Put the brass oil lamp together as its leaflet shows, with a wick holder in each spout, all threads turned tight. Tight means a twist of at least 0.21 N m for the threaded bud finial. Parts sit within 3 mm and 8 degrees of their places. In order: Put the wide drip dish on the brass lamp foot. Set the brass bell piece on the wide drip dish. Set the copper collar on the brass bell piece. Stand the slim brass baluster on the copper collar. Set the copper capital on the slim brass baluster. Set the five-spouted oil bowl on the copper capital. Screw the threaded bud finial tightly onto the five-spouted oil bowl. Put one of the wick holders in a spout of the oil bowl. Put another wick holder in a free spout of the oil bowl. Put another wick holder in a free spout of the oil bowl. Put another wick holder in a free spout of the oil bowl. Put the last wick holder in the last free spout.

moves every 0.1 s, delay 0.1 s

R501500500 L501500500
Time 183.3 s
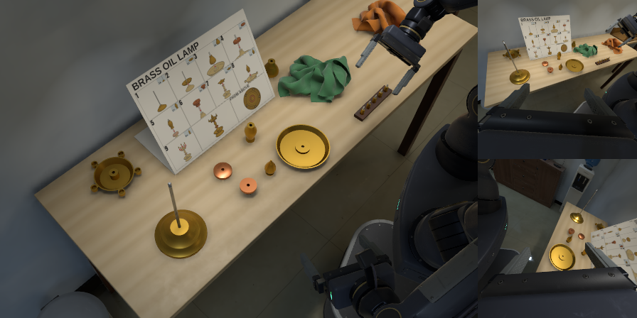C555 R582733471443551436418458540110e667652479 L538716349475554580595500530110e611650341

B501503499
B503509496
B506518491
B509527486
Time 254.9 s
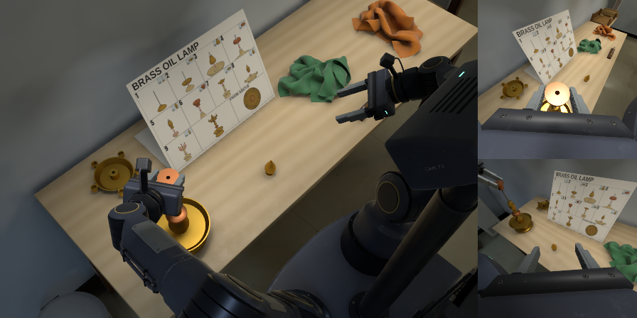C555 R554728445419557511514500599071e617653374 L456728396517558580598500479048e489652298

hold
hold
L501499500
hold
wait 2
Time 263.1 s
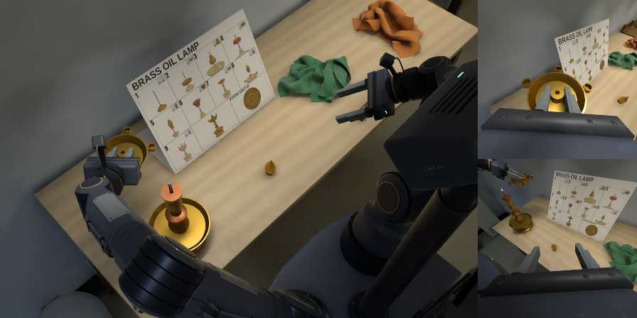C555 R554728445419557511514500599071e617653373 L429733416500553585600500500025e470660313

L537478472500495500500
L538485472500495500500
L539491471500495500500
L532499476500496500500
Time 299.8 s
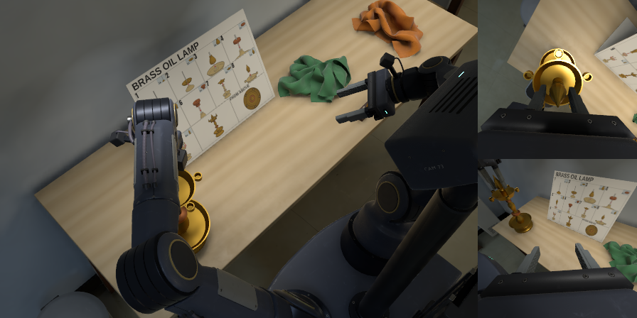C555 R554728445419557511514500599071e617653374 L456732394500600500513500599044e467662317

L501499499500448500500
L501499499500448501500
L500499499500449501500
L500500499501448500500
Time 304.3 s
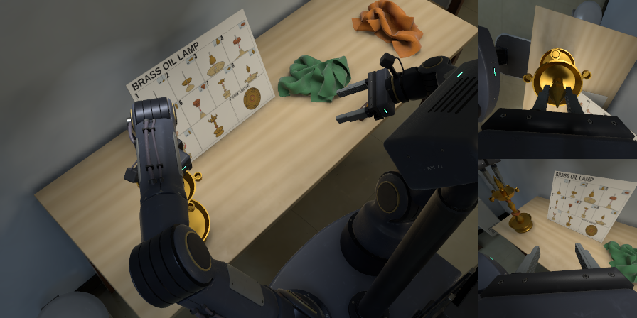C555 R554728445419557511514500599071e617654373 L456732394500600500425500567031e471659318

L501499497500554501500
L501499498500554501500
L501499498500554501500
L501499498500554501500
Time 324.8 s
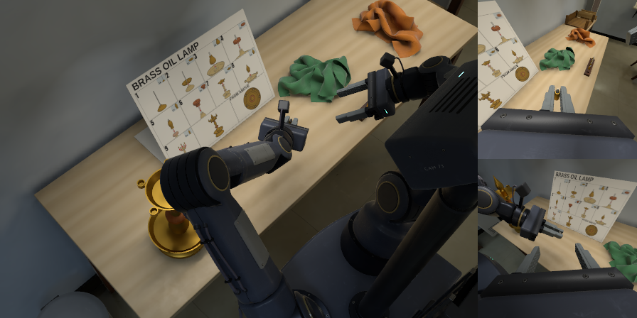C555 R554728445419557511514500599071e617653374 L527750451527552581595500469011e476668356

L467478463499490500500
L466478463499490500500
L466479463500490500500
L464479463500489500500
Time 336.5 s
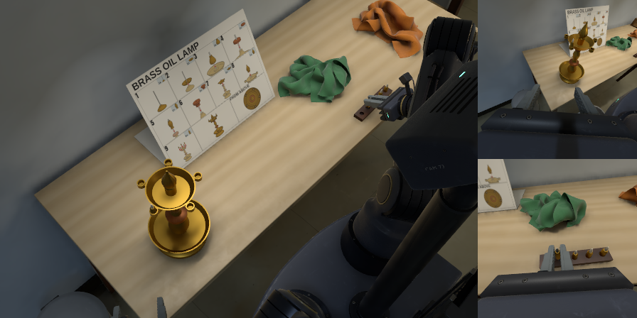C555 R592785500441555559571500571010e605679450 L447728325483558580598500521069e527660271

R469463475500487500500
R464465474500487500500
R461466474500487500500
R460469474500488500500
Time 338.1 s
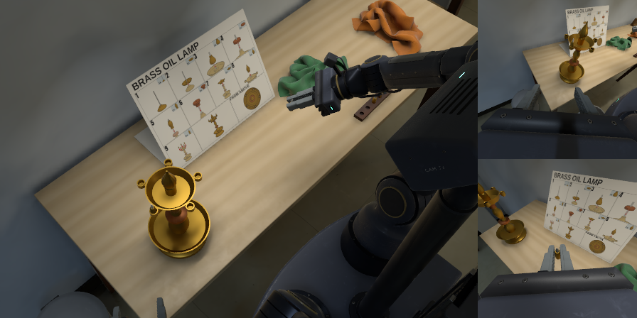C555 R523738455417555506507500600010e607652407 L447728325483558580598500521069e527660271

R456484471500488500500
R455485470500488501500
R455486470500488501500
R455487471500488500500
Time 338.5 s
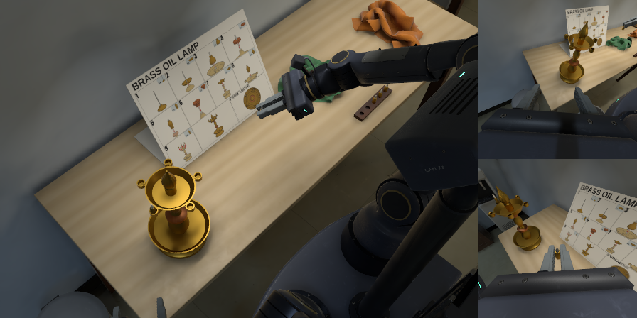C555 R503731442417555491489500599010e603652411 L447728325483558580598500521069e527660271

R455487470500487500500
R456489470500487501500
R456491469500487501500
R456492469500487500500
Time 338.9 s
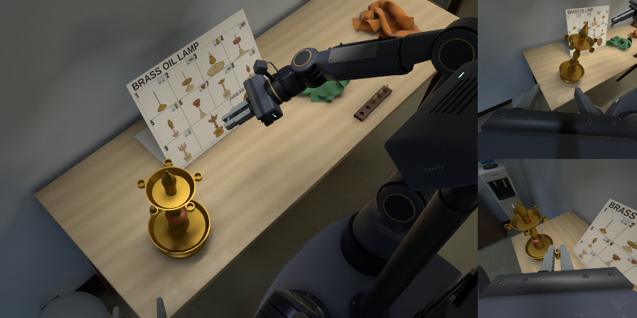C555 R486726431420555477473500596010e592653418 L447728325483558580598500521069e527660271

R456493468500487500500
R455495467500487501500
R457497468500486501500
R457499467500485501500
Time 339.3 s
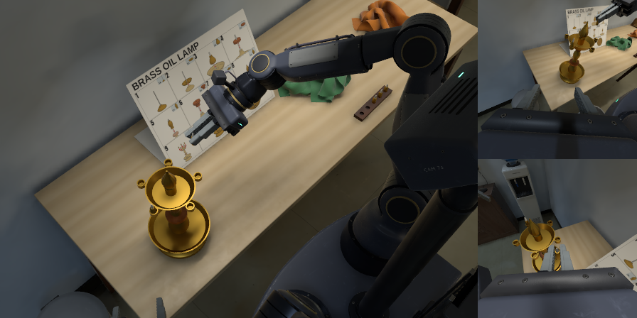C555 R464723416427555460452500588010e575656423 L447728325483558580598500521069e527660271

R458501467500484500500
R461505468499483500500
R465509470499483501500
R475512477500485501500
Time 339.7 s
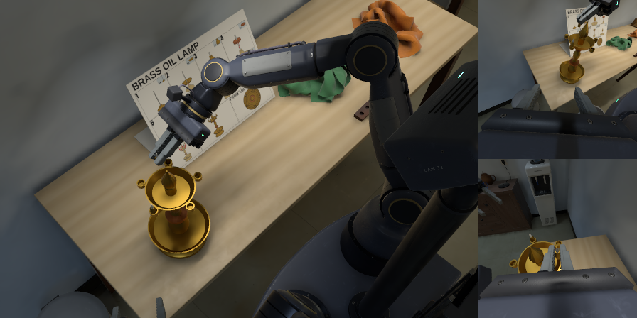C555 R445724402439555444432500574010e554663425 L447728325483558580598500521069e527660271

R487511486500488501500
R496507493500493501500
R500504498500496500500
hold
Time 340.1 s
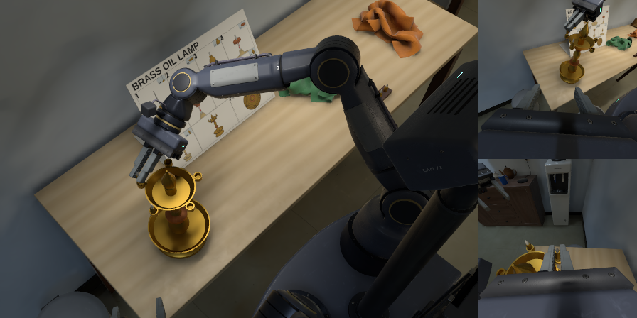C555 R437729394450555433420500560010e541672425 L447728325483558580598500521069e527660271

hold
hold
R502500500
hold
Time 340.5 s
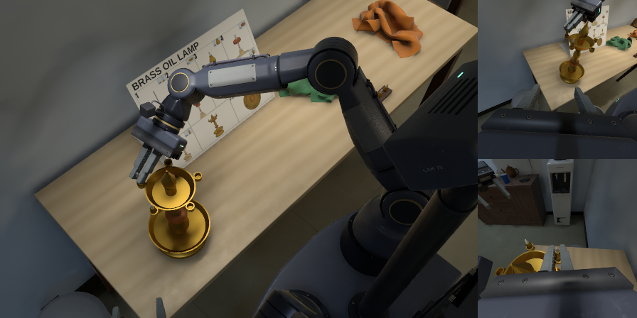C555 R437730394451555432419500559010e540673426 L447728325483558580598500521069e527660271

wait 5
R502499501
R502500501
R502502501
R502504500
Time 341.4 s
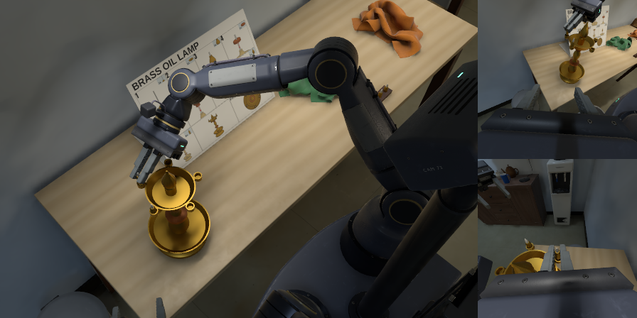C555 R438730395451555433419500559010e540673426 L447728325483558580598500521069e527660271

R501504500
R501504500
R502504500
R502504500
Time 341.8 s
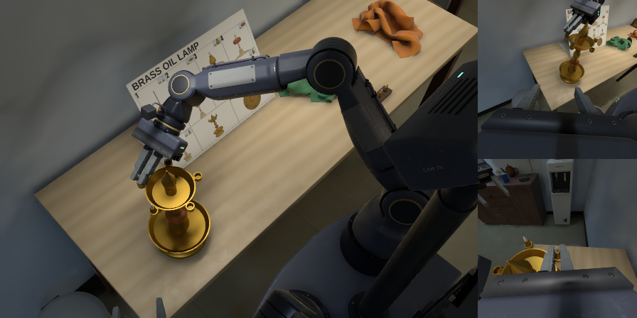C555 R437732395451555432419500559010e540673426 L447728325483558580598500521069e527660271

hold
hold
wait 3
R503499500
hold
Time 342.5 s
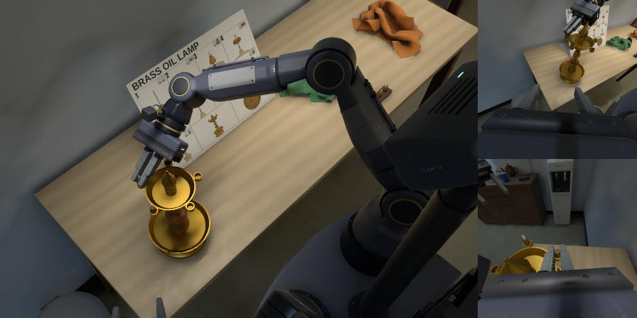C555 R438733395451555432419500559010e540674427 L447728325483558580598500521069e527660271

hold
R503500500500500500516
hold
hold
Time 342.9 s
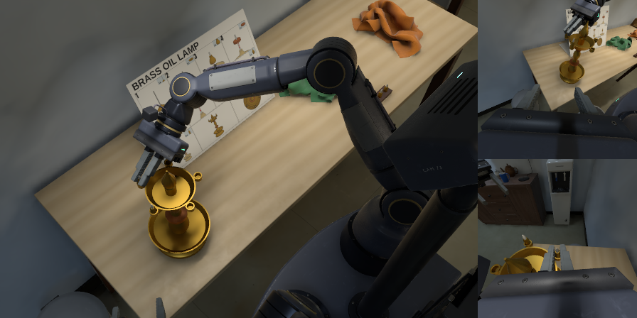C555 R438733395450555433420500559010e540673427 L447728325483558580598500521069e527660271

hold
R502498501
R505490506
R510481512
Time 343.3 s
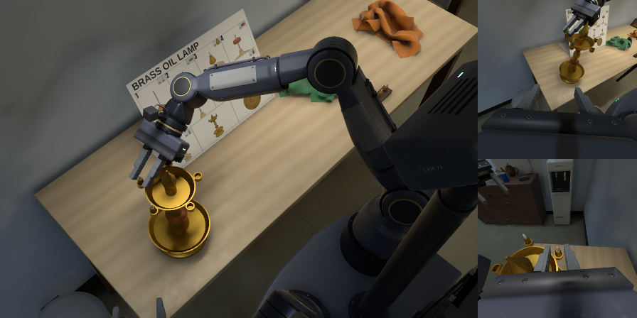C555 R438733395451555433419500559026e540673427 L447728325483558580598500521069e527660271

R514478516500503500500
R517482518500507500500
R524491522500512501500
R534499529500516501500
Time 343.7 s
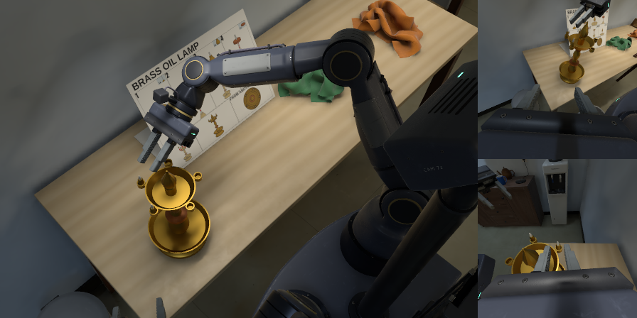C555 R444725402446555436424500565026e547669427 L447728325483558580598500521069e527660271

R541505531500517500500
R543508531499515500500
R544510531499514500500
R545512532500514500500
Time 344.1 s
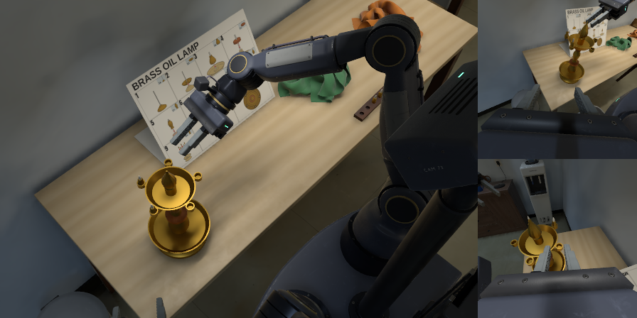C555 R461728416432554451442500581026e566661428 L447728325483558580598500521069e527660271

R545512530500513500500
R544513529500512500500
R544513528500512500500
R545514529500512500500
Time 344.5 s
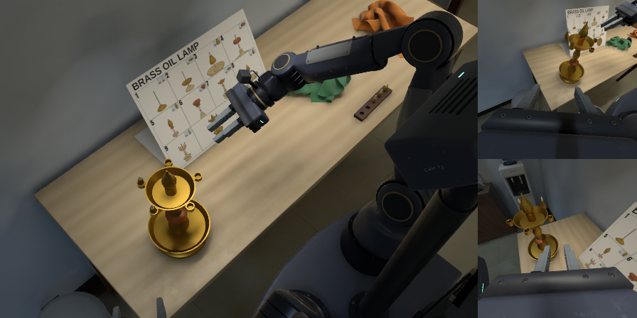C555 R480734429423554465459500591026e583657427 L447728325483558580598500521069e527660271

R546514529500512500500
R545514528500511499500
R545515528500512499500
R545515528500512500500
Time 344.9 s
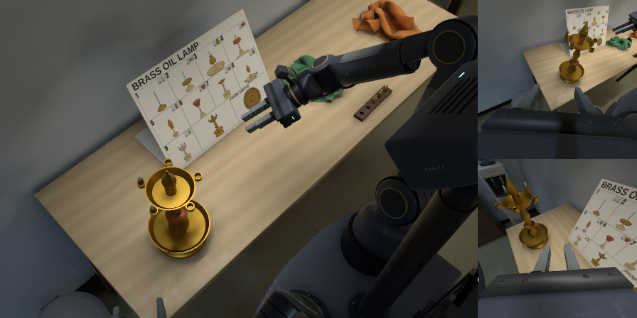C555 R500740442418554480476500597026e595655422 L447728325483558580598500521069e527660271

R545515528500511500500
R545515527500511500500
R546516528500512499500
R546516528500512499500
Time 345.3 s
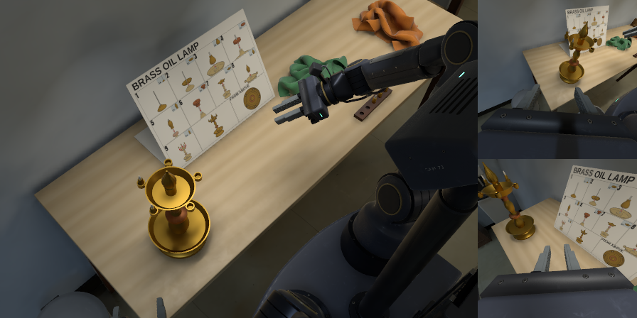C555 R520747454416553495494500600026e601655419 L447728325483558580598500521069e527660271

R546516527500511500500
R546516527500511500500
R545516527500512499500
R546516527500512499500
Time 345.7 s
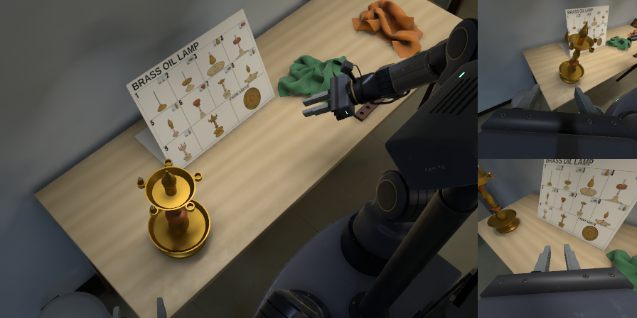C555 R540754466416554509511500599026e603656421 L447728325483558580598500521069e527660271

R546516527500512500500
R547518526500512500500
R547518527500512499500
R547518527500513499500
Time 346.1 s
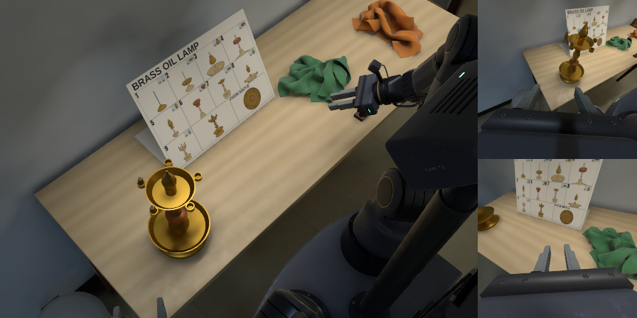C555 R560761477419554524529500596026e605659427 L447728325483558580598500521069e527660271

R547518527500513499500
R546519526500513500500
R546519526500514500500
R547521527500515499500
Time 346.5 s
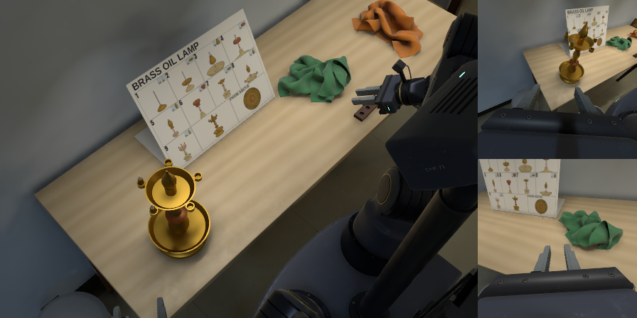C555 R580769489426555539546500589026e608666435 L447728325483558580598500521069e527660271

R546522527500516499500
R542523526500517499500
R532521522500515499500
R520518516500513500500
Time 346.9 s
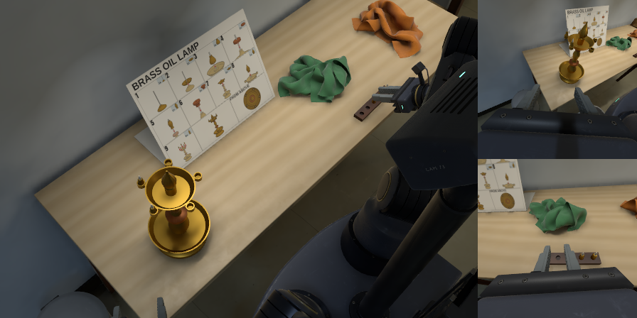C555 R599779500437556555566500575026e612675443 L447728325483558580598500521069e527660271

R509511509500509500500
R503506504500505499500
R500502501500502499500
R499500500500501500500
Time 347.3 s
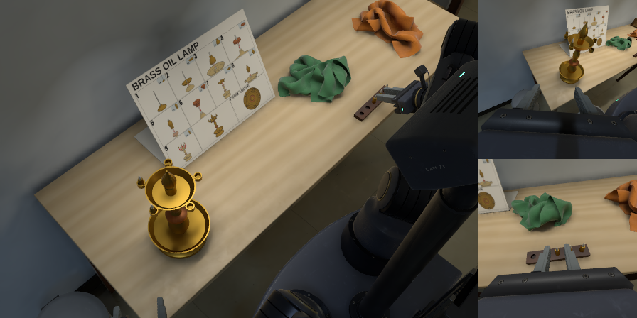C555 R603783504443556561573500568026e614679447 L447728325483558580598500521069e527660271

hold
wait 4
R498499499
hold
hold
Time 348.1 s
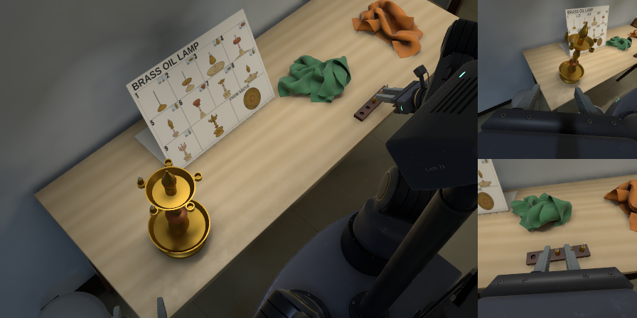C555 R603783504444556561574500567026e614679447 L447728325483558580598500521069e527660271

hold
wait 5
R497507502
R495514505
R493517507
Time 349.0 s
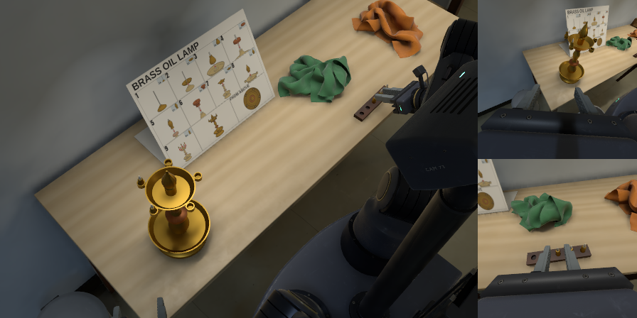C555 R602784504444556561574500568026e614680447 L447728325483558580598500521069e527660271

R494515506
R495512504
R497507502
hold
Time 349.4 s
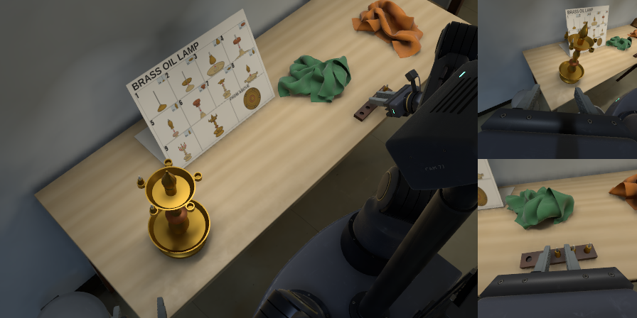C555 R600791507444556561574500568026e614685452 L447728325483558580598500521069e527660271

hold
R500499500501500500474
hold
R500500500500500500500
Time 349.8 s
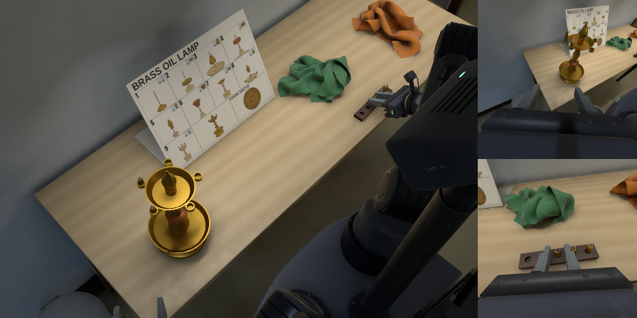C555 R599792507444555561574500568026e614686452 L447728325483558580598500521069e527660271

hold
hold
hold
hold
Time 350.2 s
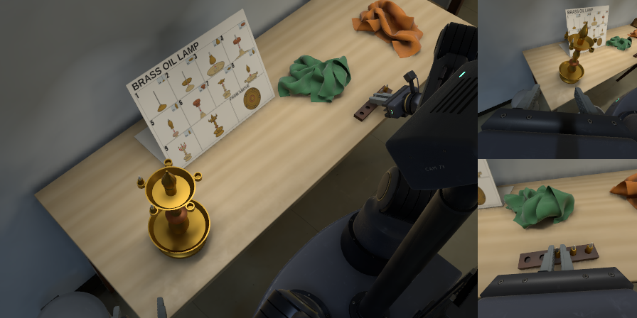C555 R599792507444556561574500568011e614686452 L447728325483558580598500521069e527660271

hold
R499491499500499500500
R496482497500498500500
R483479492500495500500
R468479487500491500500
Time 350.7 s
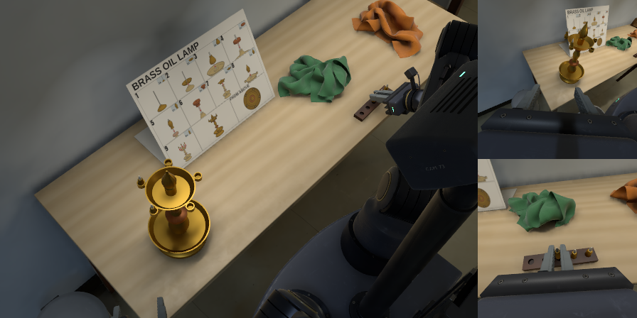C555 R598788507443556560572500569011e613683450 L447728325483558580598500521069e527660271

R457480482500489500500
R453482479500490500500
R451483477500490500500
R450483476500490500500
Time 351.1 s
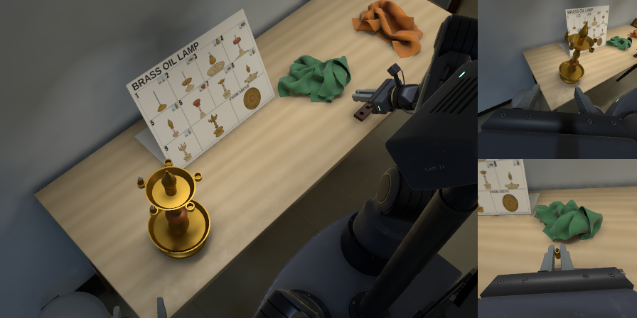C555 R579780499434556551561500579011e608674445 L447728325483558580598500521069e527660271

R453484476500491500500
R452484475500492501500
R453484474500492500500
R454483473500492500500
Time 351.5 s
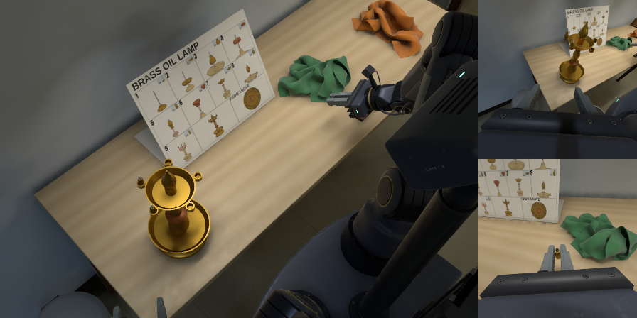C555 R558773488428555542550500586011e603667439 L447728325483558580598500521069e527660271

R455483473500493500500
R454483472500493500500
R455482472499493500500
R456482472499493501500
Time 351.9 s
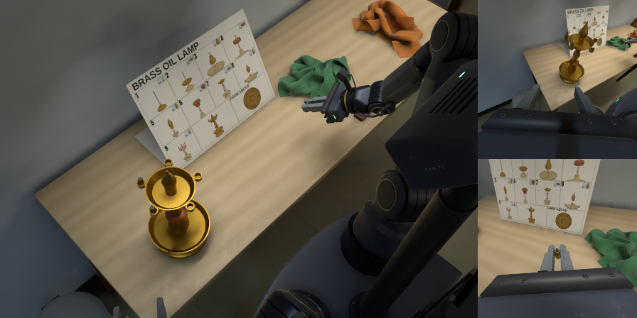C555 R540766478425556535542499591011e600661432 L447728325483558580598500521069e527660271

R456482471500493501500
R456482470500493500500
R457481471500493500500
R457480470500493500500
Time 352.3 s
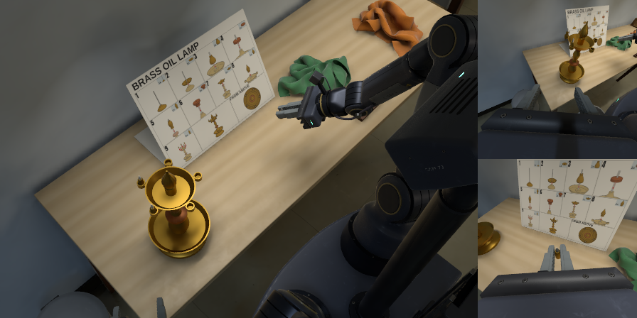C555 R519758464421556526531500595011e597658427 L447728325483558580598500521069e527660271

R457481469500493500500
R458481469500494501500
R459481469500494501500
R459480468500493500500
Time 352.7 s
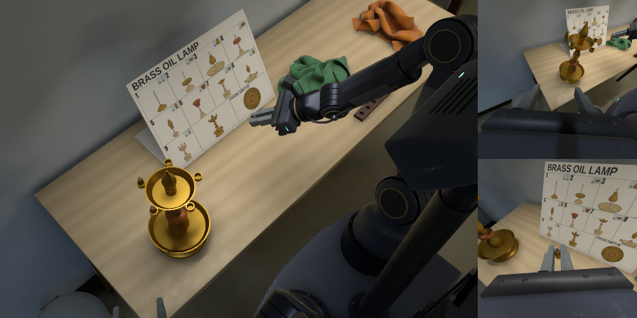C555 R500750451419556518522500598011e593656424 L447728325483558580598500521069e527660271

R460480469500493500500
R459480468500494500500
R460480467500494500500
R460480466500493500500
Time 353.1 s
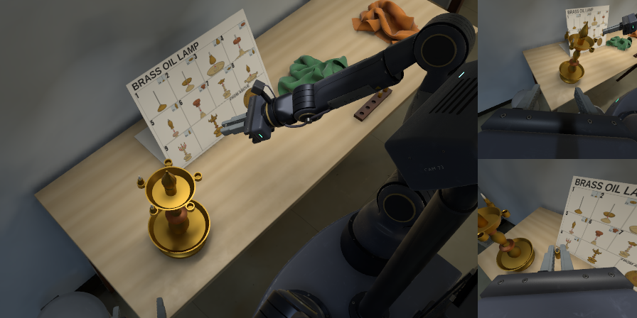C555 R482741437418556510513500599011e587654422 L447728325483558580598500521069e527660271

R460480466500493501500
R461481466500493501500
R461481465500493501500
R463483466500492500500
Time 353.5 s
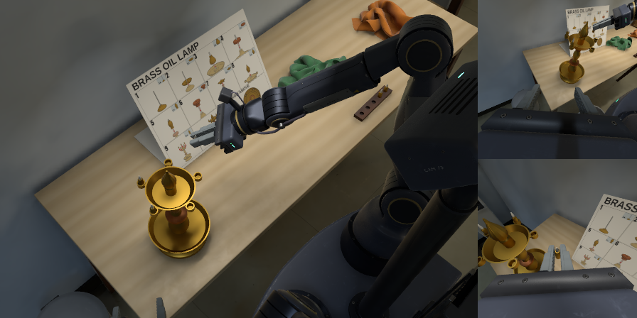C555 R464733423417556502502500600011e577654420 L447728325483558580598500521069e527660271

R469488471500492500500
R476493477500493501500
R487499486500494501500
R496502493500496501500
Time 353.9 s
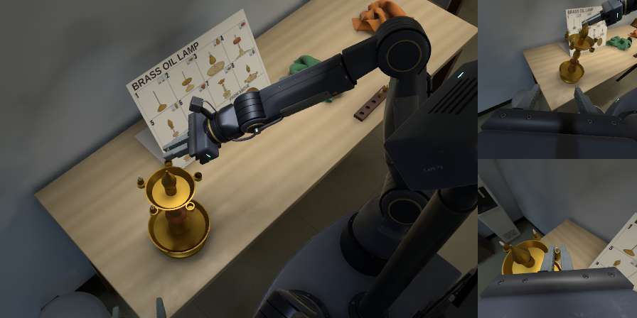C555 R451729411417556493491500600011e568657422 L447728325483558580598500521069e527660271

R500502498
hold
hold
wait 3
R503499501
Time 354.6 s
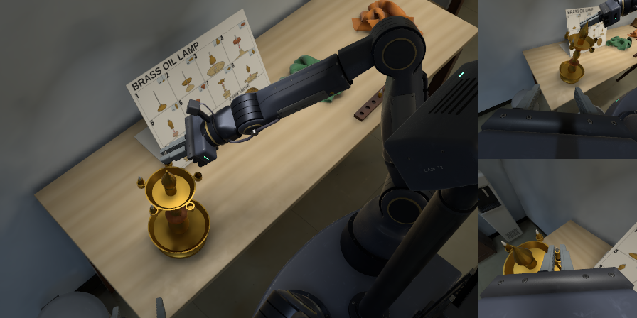C555 R451730410417555491489500599011e567658424 L447728325483558580598500521069e527660271

hold
hold
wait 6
R501500500
R500501501
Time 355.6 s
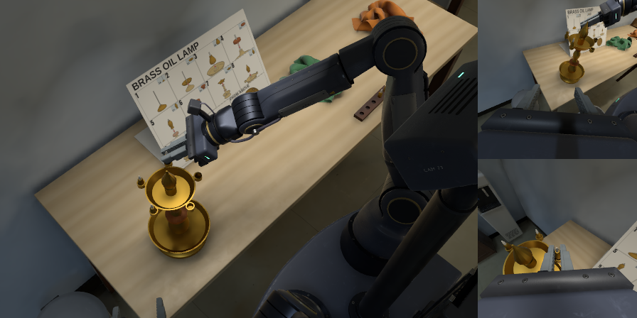C555 R451730410417555491489500599011e567658424 L447728325483558580598500521069e527660271

R500503501
R501504500
R501504500
R501504500
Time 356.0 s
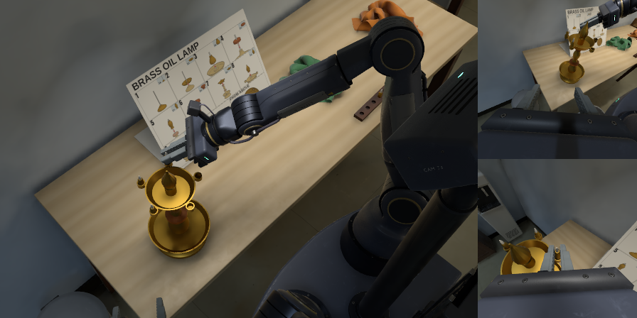C555 R451731410417555491489500599011e566658424 L447728325483558580598500521069e527660271

R501504500
R501505500
R501504500
hold
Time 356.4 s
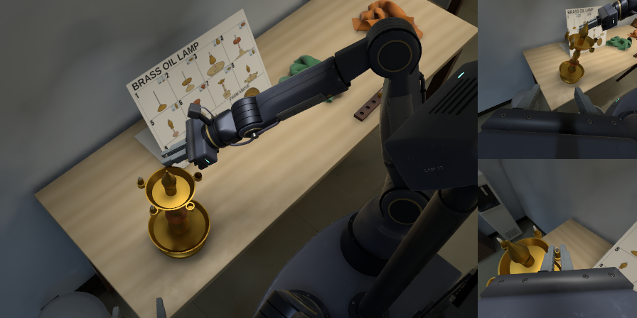C555 R451733410417555491489500599011e565658423 L447728325483558580598500521069e527660271

hold
R501500500500500499515
hold
hold
hold
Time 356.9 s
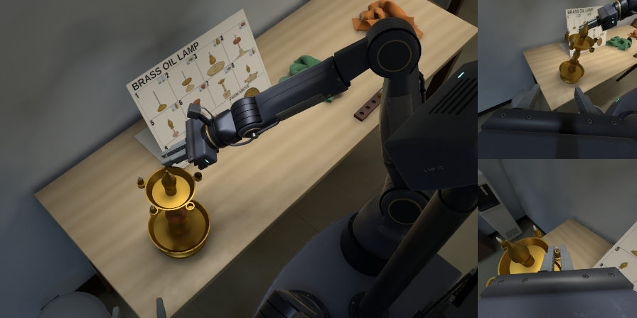C555 R451734410418556491489500599014e565659423 L447728325483558580598500521069e527660271

hold
hold
R505495501
R513485501
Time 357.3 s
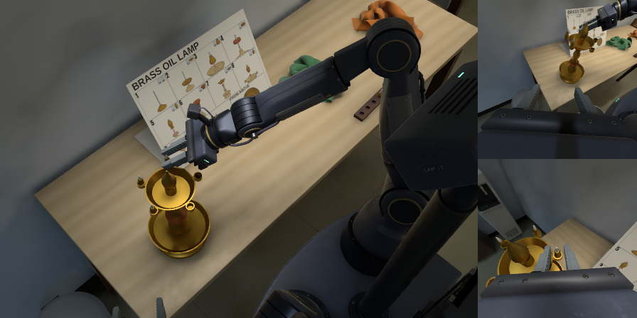C555 R451734410418556491489500599026e565659424 L447728325483558580598500521069e527660271

R521480505500501501500
R526483512500505501500
R531493521500508500500
R536505529500509500500
